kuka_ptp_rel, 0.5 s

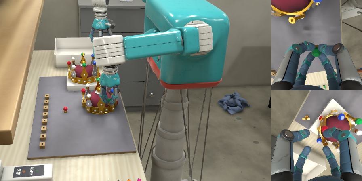R joints 97 92 -104 138 -85 68 -109, 305 -329 226, -1 1 -100, 99 -17 -1, 42, tips 0 -27 123, 27 0 123, 0 28 123, -27 0 123. L joints 86 33 -95 119 -102 70 -46, 312 75 118, 0 1 -100, -87 -50 0, 12, tips 0 12 122, 13 0 123, 0 -13 123, -12 0 123. Torso joints 472. Base. Camera 485 1356 819, -19 -87 -45, -98 19 5

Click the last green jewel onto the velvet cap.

R: PTP_REL {A1 -16.28, A2 -1.39, A3 -6.60, A4 -0.27, A5 -21.23, A6 -11.79, A7 4.26}
L: PTP_REL {A1 2.98, A2 -9.34, A3 3.99, A4 -12.11, A5 5.91, A6 2.53, A7 -3.47}
L: GRIP(0.0)
